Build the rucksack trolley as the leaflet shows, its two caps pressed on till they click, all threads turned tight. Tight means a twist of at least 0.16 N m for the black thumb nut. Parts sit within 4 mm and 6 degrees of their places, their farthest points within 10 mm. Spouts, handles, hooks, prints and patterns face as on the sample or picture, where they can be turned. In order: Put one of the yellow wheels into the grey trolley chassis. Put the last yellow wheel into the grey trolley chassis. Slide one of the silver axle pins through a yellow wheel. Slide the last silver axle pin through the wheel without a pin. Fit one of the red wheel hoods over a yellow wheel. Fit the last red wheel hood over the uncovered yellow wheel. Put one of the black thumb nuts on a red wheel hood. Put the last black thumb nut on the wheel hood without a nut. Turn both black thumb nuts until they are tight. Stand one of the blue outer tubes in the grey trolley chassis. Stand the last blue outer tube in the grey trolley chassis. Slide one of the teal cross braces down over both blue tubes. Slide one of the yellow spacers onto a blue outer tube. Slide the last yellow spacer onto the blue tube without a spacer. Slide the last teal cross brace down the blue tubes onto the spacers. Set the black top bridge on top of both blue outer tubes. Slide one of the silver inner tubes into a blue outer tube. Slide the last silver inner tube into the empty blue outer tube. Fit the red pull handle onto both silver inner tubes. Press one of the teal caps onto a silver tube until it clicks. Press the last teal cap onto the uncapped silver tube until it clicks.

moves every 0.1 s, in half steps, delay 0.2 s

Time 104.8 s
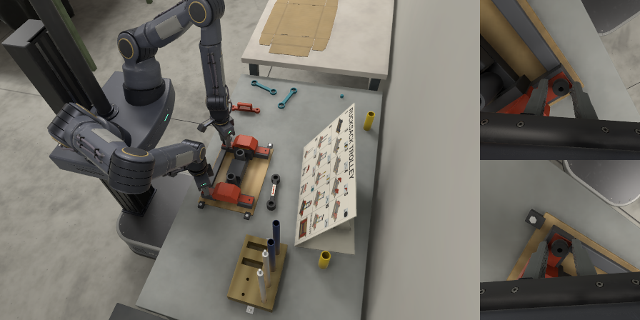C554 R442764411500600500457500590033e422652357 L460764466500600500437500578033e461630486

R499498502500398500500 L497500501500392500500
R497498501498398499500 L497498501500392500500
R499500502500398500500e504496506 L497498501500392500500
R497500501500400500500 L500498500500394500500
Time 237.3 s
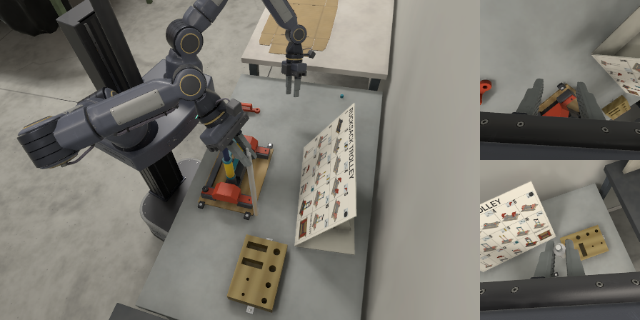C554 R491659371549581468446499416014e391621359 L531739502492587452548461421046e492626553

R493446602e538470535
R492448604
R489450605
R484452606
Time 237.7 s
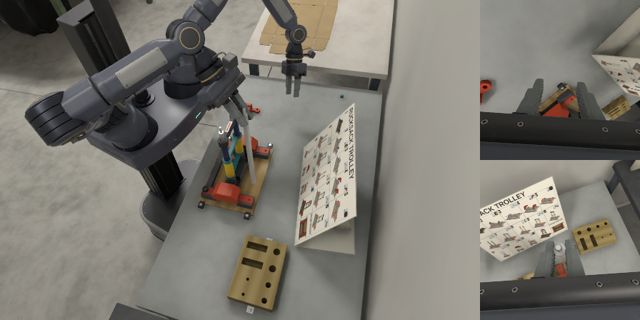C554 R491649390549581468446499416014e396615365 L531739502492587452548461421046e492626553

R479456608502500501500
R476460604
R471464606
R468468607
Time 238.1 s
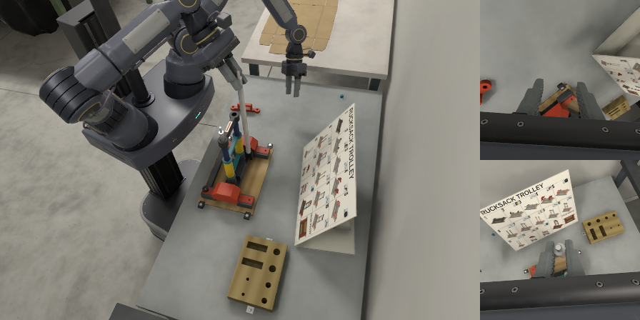C554 R487639414548582468446499416014e406607377 L531739502492587452548461421046e492626553

R462474609502498501500
R463480603e517472563
R468488585e504470558
R474494565e496474547
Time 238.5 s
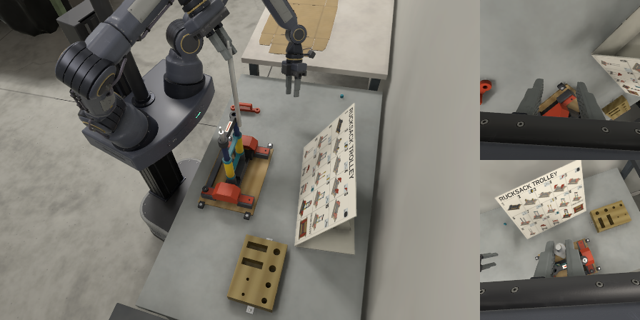C554 R481634436548582469447499415014e411602389 L531739502492587452548461421046e492626553

R483498534e498486526
R493500510
hold
hold
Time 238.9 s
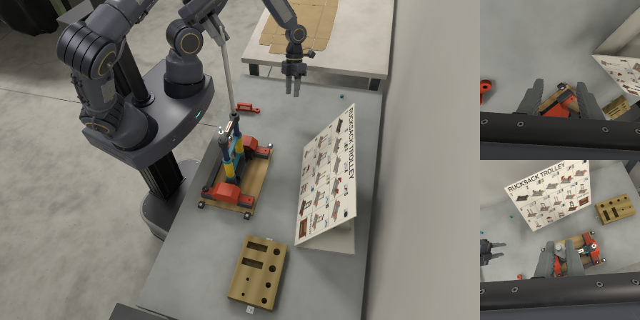C554 R477633445548582469447500415014e411598396 L531739502492587452548461421046e492626553

hold
hold
R494498499
hold
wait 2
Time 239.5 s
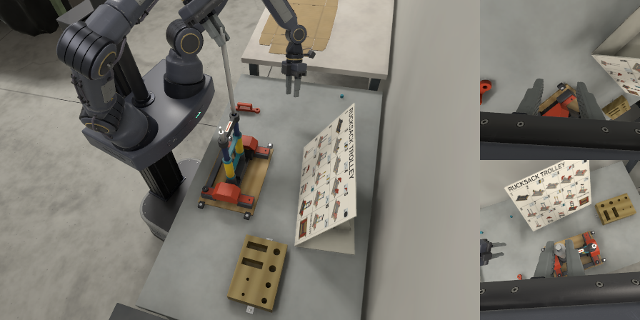C554 R477633445548582470447500415014e411598396 L531739502492587452548461421046e492626553

R496504500
R495510502
R496516500
R496520500
R496514498
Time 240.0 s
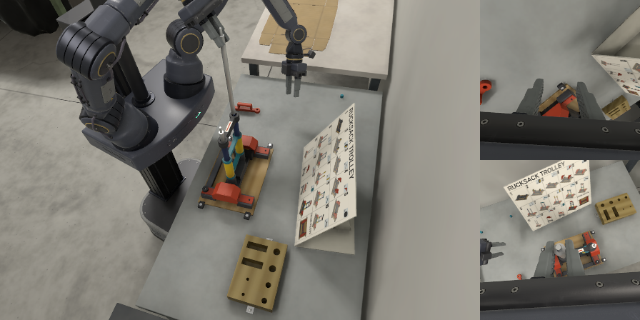C554 R477635445548582469447500415014e411599395 L531739502492587452548461421046e492626553

hold
hold
hold
R496520500
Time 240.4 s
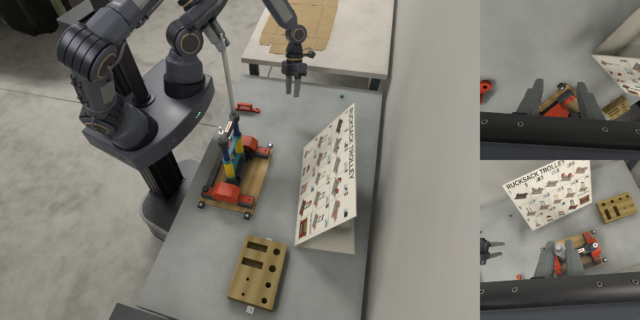C554 R477638445548582470447500415014e411599395 L531739502492587452548461421046e492626553

R494546499
R494568499
R496576500
R496580500
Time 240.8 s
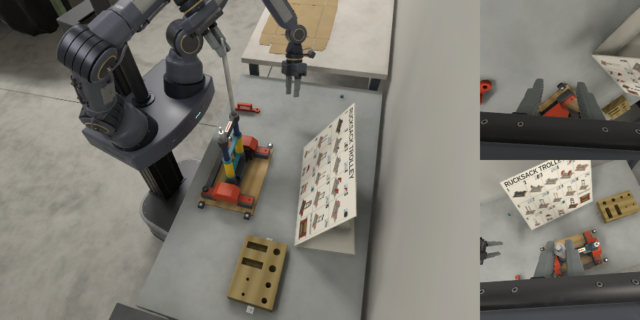C554 R477646445549582470447500415014e411600394 L531739502492587452548461421046e492626553

R496578498
R496582500500500500500
R496580500e533520497
R496582500e538524499
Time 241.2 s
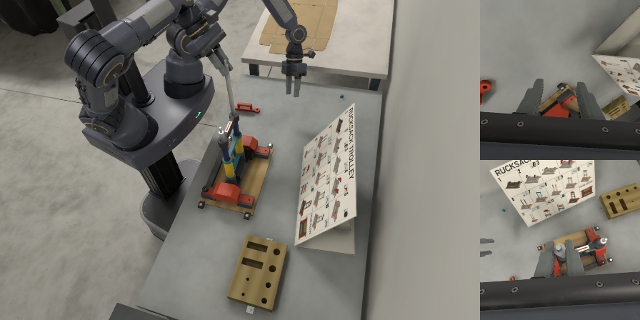C554 R477662445549582469447500415014e415602393 L531739502492587452548461421046e492626553

R496580498e538524499
R496580500
R496580500
R496582500
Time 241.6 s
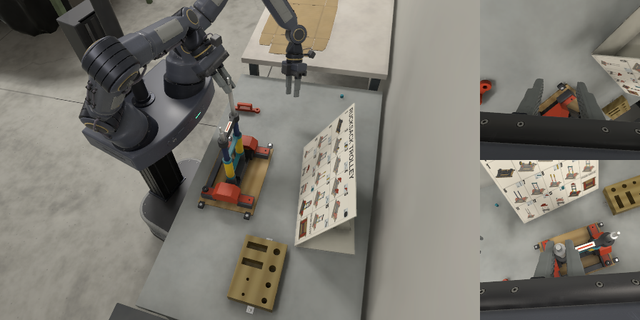C554 R477680445549582469447500415014e423607393 L531739502492587452548461421046e492626553

R496580500
R496566500
R496554500e535530507
R496532500
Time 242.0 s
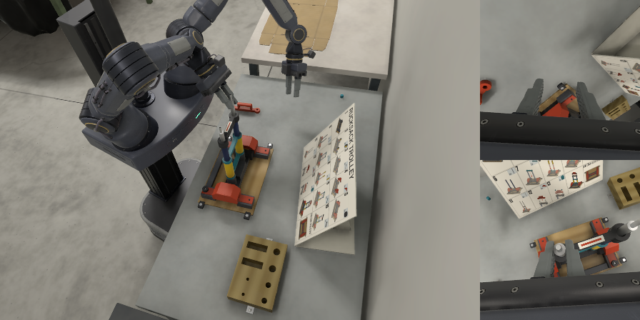C554 R477694445549582469447500415014e430611395 L531739502492587452548461421046e492626553

R496516498
hold
hold
hold
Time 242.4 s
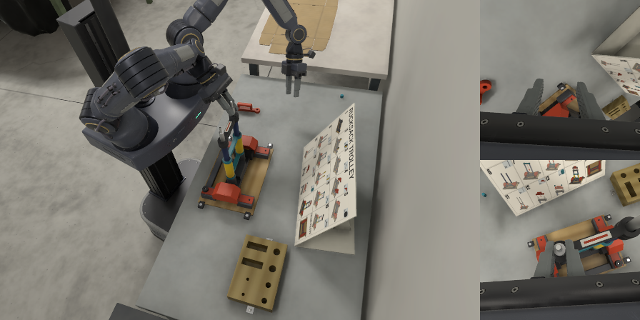C554 R477700445549582469447500415014e435615396 L531739502492587452548461421046e492626553

R498504499500500500517
hold
hold
hold
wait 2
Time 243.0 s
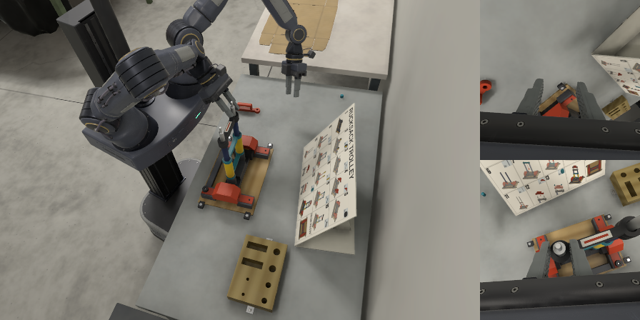C554 R477701445549582469447500415031e435615396 L531739502492587452548461421046e492626553

hold
hold
R483476507 L477508506504508500489
R470452514 L455516513508514502500
R461438511502500501500 L438520520512522504500
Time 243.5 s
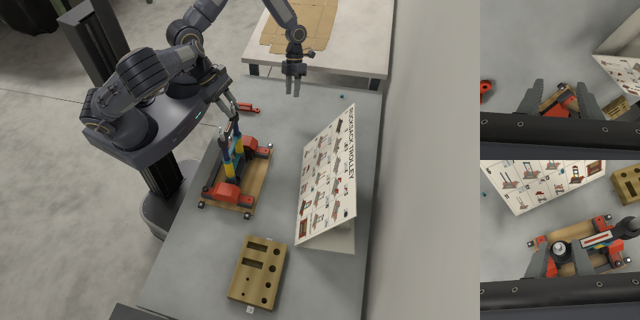C554 R476699446549582469447500415031e434614396 L529740502491588453546461420046e492626553

R462438496 L431520525515528505500
R459442461503502504500e426470456 L429518524519532507500
R456452428504500506500e399474433 L430516523519532507500
R452474404504500506500e379480425 L433516522518532509500
